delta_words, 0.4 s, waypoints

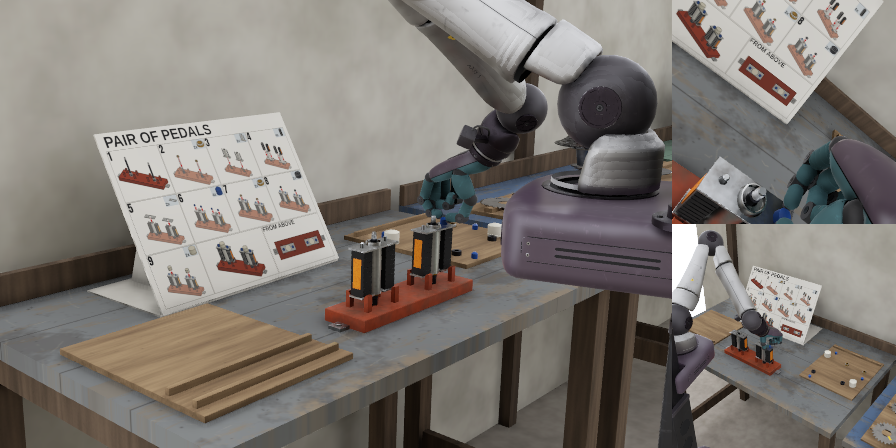R 183 347 1418, -4 100 4, -74 -5 67, 0, tips 17 35 104, 19 57 102, 7 44 71, -10 41 63, -22 39 57. Base. Camera 1261, 0 24 97, 100 -1 0

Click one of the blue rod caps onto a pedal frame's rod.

R right 2 down 18 near 4 tipright 1 close 1t500503500i500496503m500500500r500500500l500500500 B500500500
